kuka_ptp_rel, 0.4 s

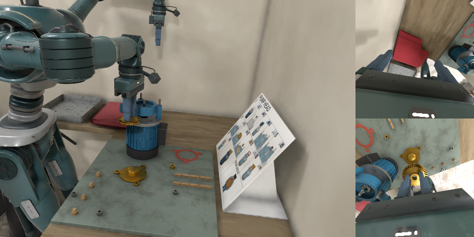R joints 100 52 -97 128 -84 88 -84, 346 -177 234, -1 -1 -100, -35 -93 1, 23. L joints -25 130 31 92 125 -89 20, 440 373 396, 0 0 -100, 0 -100 0, 110. Torso joints 466. Base. Camera 394 -969 553, 12 92 -38, 99 -10 8

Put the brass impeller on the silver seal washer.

R: PTP_REL {A1 4.08, A2 -17.77, A3 5.19, A4 -12.58, A5 7.96, A6 3.70, A7 -4.97}
R: GRIP(13.3)
L: PTP_REL {A1 -0.08, A2 -0.05, A3 -0.03, A4 0.09, A5 -0.07, A6 0.13, A7 0.04}
SET_torso({t1 1.0})
